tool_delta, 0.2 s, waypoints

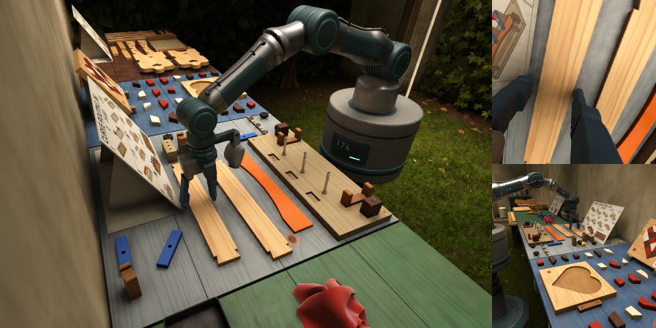R -83 566 650, 9 100 4, 89 -10 44, 65. Base. Camera 597, 2 58 82, 100 -3 0

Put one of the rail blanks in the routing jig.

R500499511500499500500 B500499500
